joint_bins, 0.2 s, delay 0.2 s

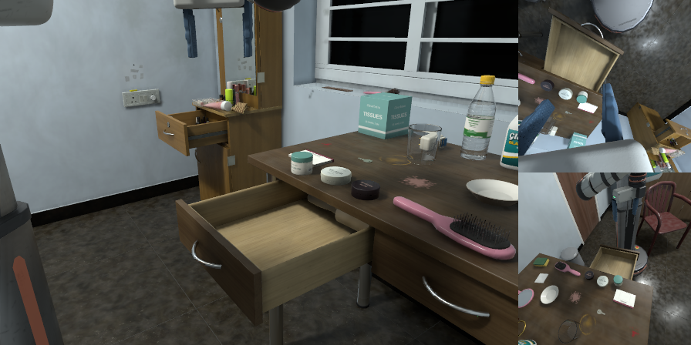R joints 14 69 131 -97 115 -137, 276 -230 1044, 0 0 -100, 0 100 0, 96. Torso joints 815. Camera -427 -505 1079, 91 20 -36, 21 -98 -2

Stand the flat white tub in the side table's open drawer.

109 141 105 144 93 134 223 128
